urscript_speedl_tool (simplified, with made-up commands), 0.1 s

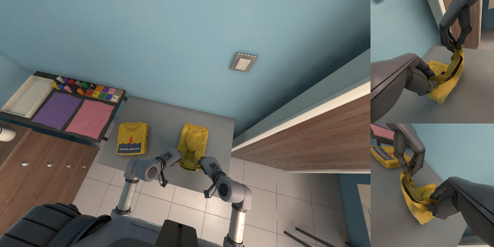R 92 715 25, -15 99 0, -33 -5 94, 0, tips 17 48 120, 22 61 126, 5 61 126, -11 53 122, -30 54 109. L -45 715 57, 13 99 -6, -70 5 -71, 0, tips 16 -46 121, 22 -60 126, 5 -58 126, -11 -51 121, -29 -52 110. Base. Camera 915, 0 93 36, 100 0 0

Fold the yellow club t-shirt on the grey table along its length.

right: speedl(in_tool([-0.018, 0.033, -0.018, 0.00, 0.00, 0.00]), a=5)
right: rq_move(255)
right: set_thumb([0.000, 0.000, 0.000])
right: set_index([0.000, 0.000, 0.000])
right: set_middle([0.000, 0.000, 0.000])
right: set_ring([0.000, 0.000, 0.000])
right: set_little([0.000, 0.000, 0.000])
left: speedl(in_tool([-0.018, -0.036, -0.020, 0.00, 0.00, 0.00]), a=5)
left: rq_move(255)
left: set_thumb([0.000, 0.000, 0.000])
left: set_index([0.000, 0.000, 0.000])
left: set_middle([0.000, 0.000, 0.000])
left: set_ring([0.000, 0.000, 0.000])
left: set_little([0.000, 0.000, 0.000])
set_base([0.000, 0.000, 0.00])
